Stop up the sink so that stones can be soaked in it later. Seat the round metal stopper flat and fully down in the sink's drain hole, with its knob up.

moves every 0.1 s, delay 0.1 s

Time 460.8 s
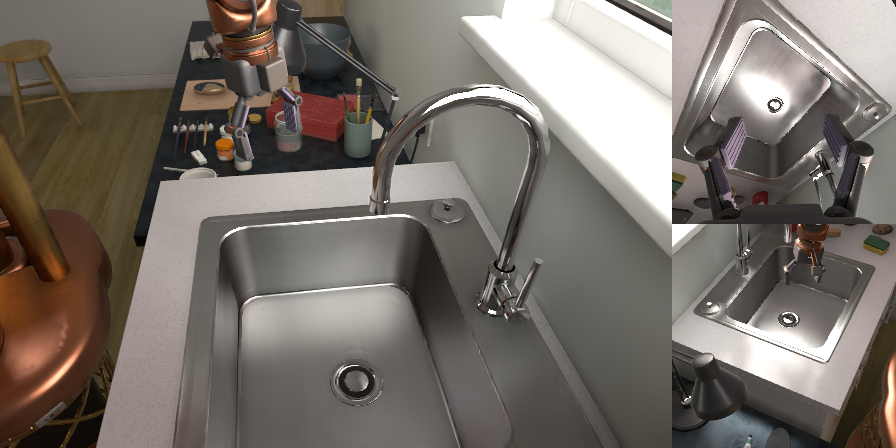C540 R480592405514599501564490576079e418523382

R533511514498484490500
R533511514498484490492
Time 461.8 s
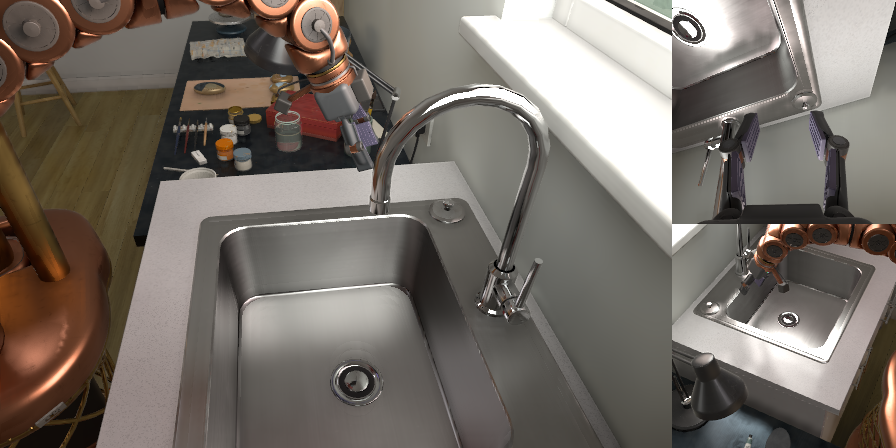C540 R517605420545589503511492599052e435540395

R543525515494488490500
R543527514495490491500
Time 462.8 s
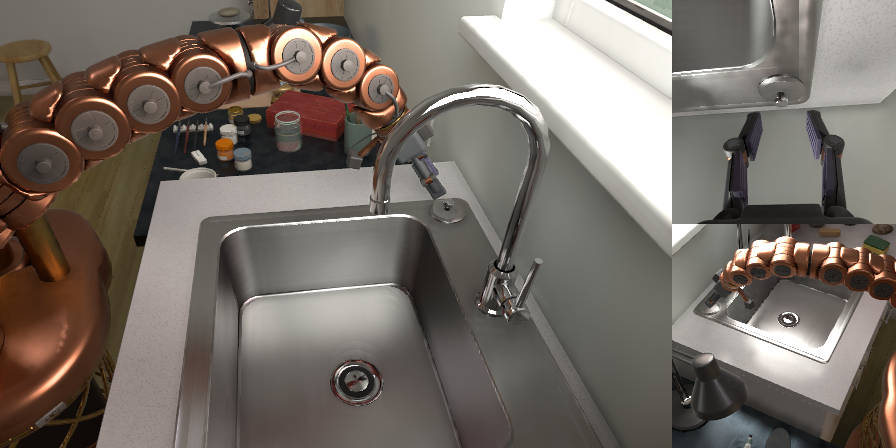C540 R544625429557582504493500600049e454565403

R501501500
R504505499
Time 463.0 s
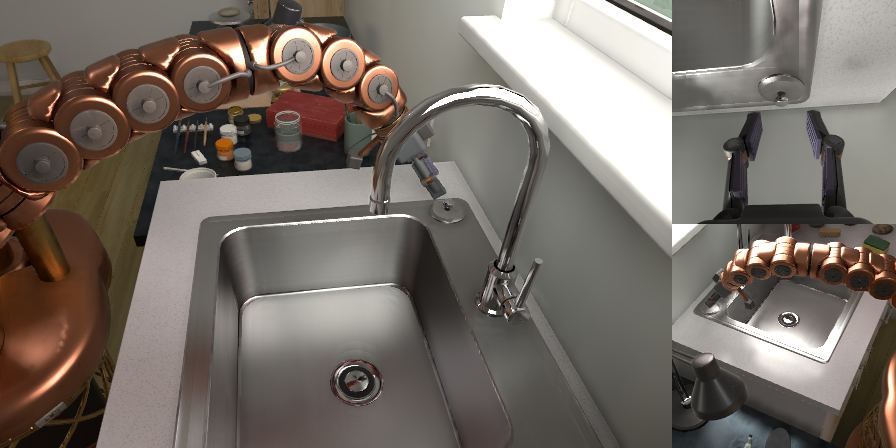C540 R544625429557582504493500600049e454565403

R508510499
R512516499e510517503
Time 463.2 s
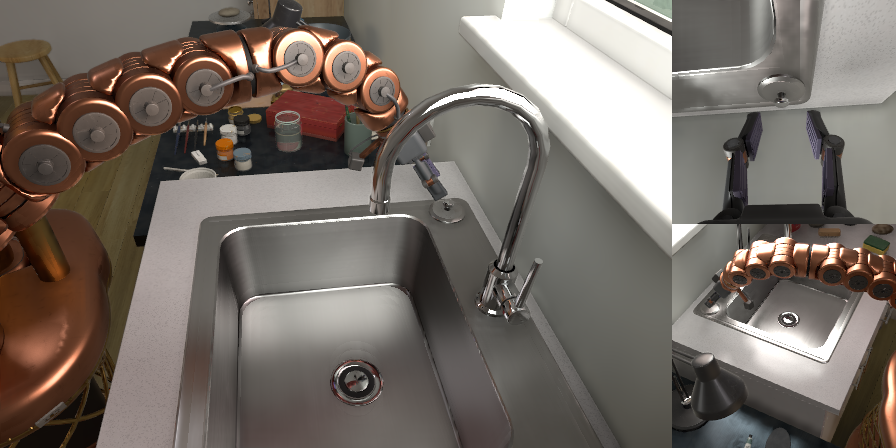C540 R546627429557582504493500600049e455567403

R514519499e512521504
R512518500e510520503
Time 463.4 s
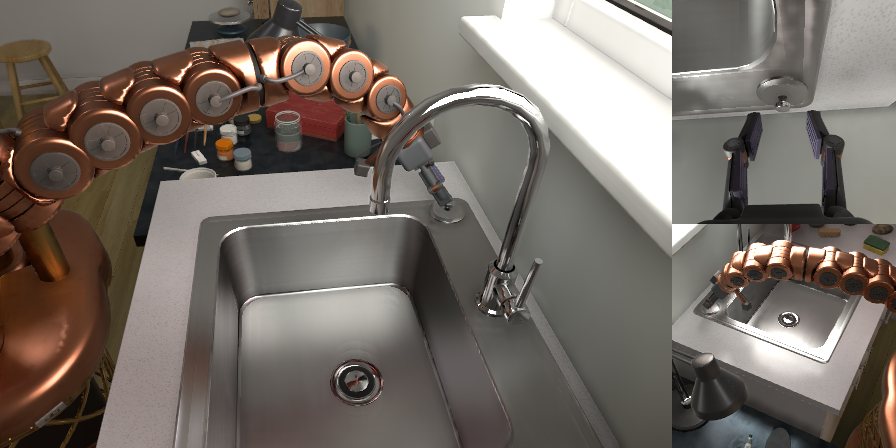C540 R549631429557582504493500600049e458572404

R510513500500499499460e508516501
R506508501500499499460
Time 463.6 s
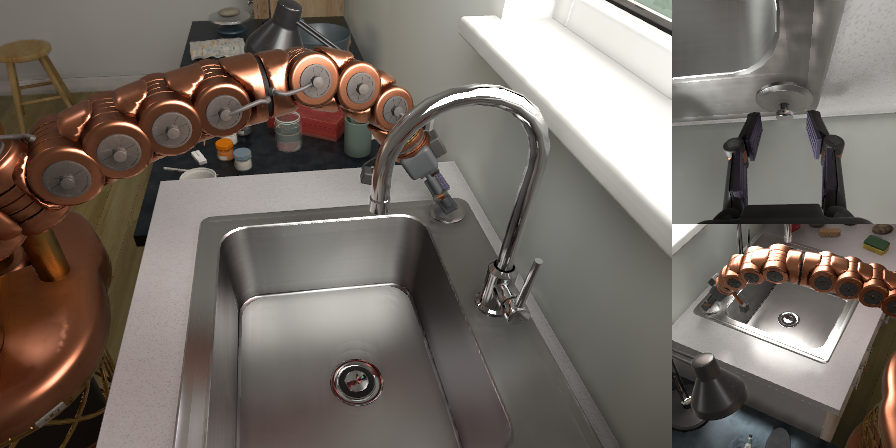C540 R551634429557582504493500600047e460576404

R502504500500500500460
R500500500500500500460
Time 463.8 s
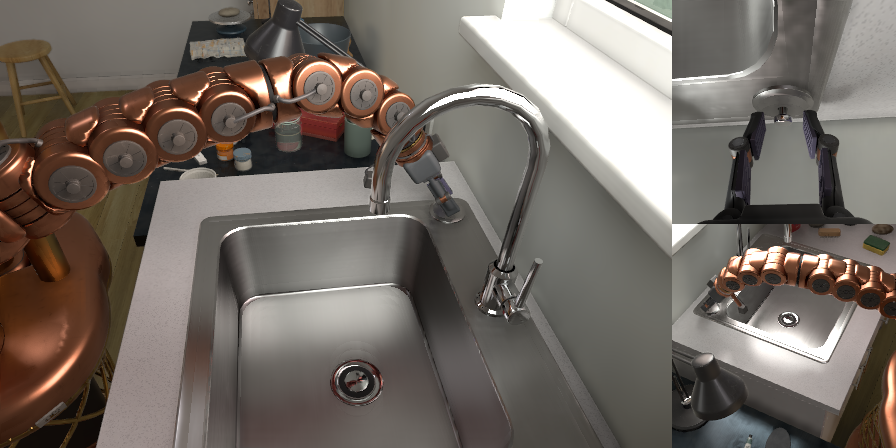C540 R552635429557582504493500600033e461577404

hold
hold
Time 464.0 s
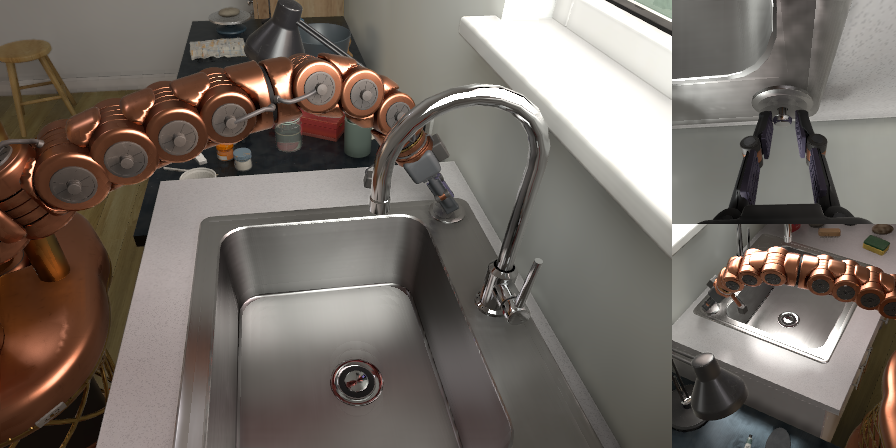C540 R552635429557582504493500600020e461577404

hold
R496491499
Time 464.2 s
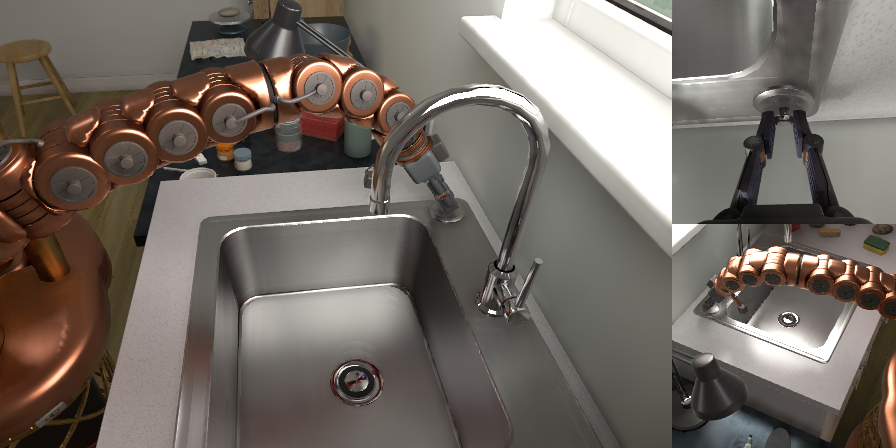C540 R552635429557582504493500600020e461577404

R492483497
R486480489
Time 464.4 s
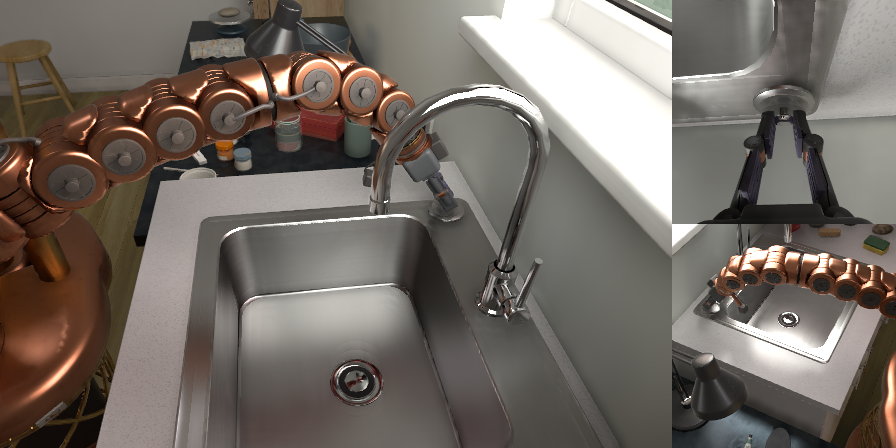C540 R550632428557582504493500600019e459574404

R480484481
R475488473
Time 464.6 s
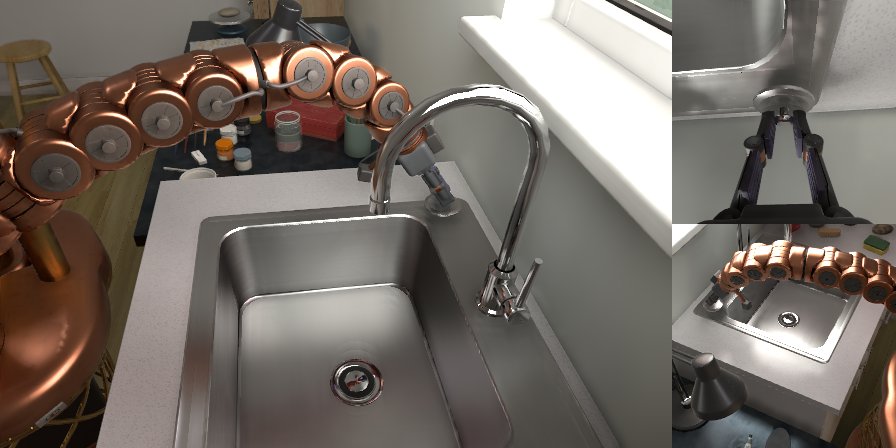C540 R547629425558582504493500600019e455566400

R473495469
R472500465
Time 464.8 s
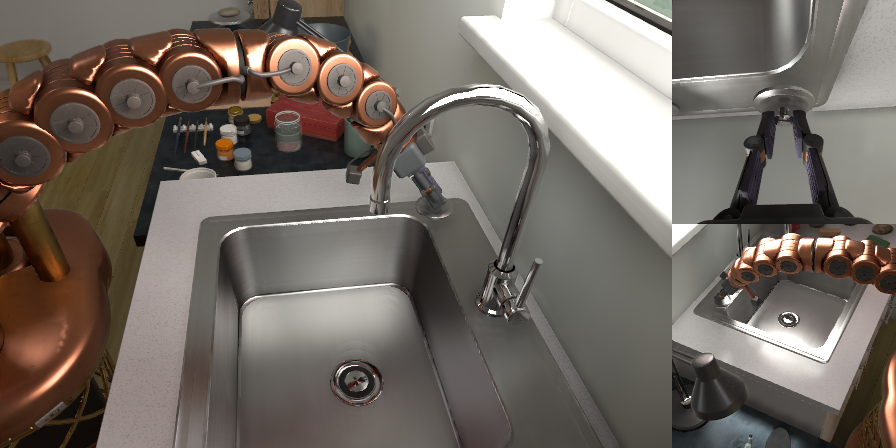C540 R541628418558581504493500600019e450559396

R470500461
R468502458
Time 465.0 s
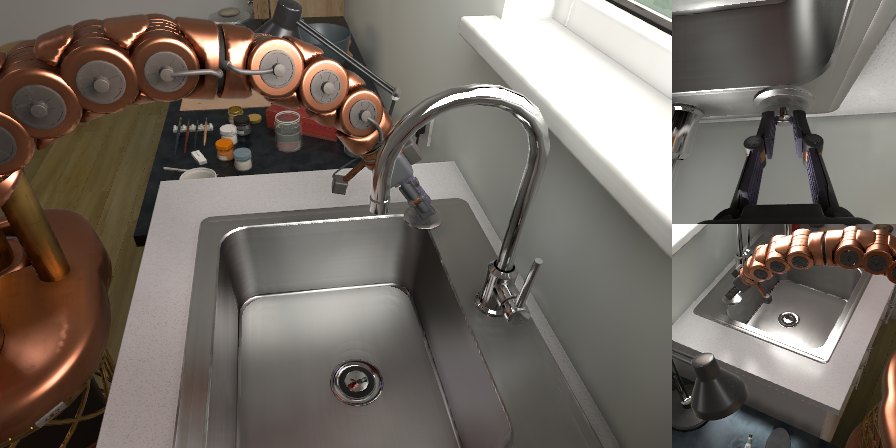C540 R535627410558581504492500600019e445553390

R467507456e479481465
R468512455
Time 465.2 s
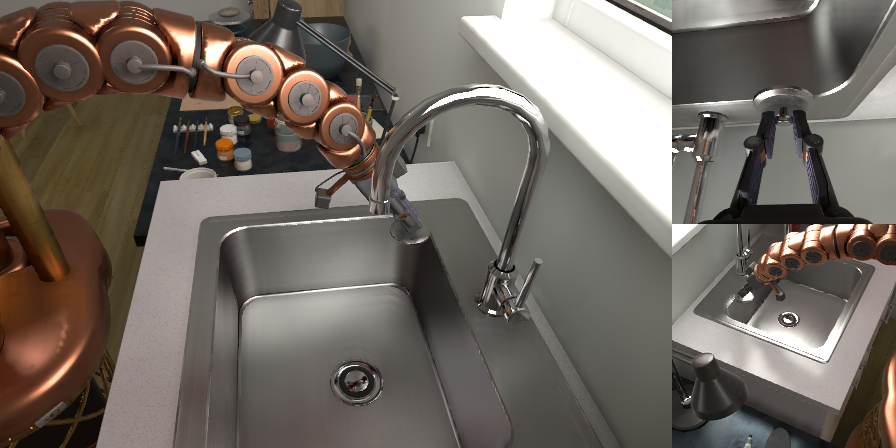C540 R528629401558581504493500600019e440549382

R471521457
R475528457
